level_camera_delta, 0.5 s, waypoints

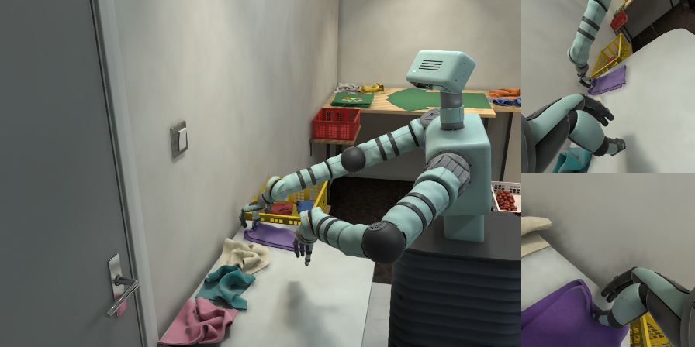R -73 861 1685, -10 99 5, -90 -11 42, 24, tips 13 20 104, 18 56 105, 3 57 106. L 103 785 1317, -1 100 6, 31 6 -95, 34, tips 13 -16 105, 18 -62 105, 3 -62 105. Base. Camera 997, -1 36 93, 100 3 0

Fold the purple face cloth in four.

R496472503503495507498t499501500i500500500m500500500 L500500500t500500500i500500500m500500500 B500500500
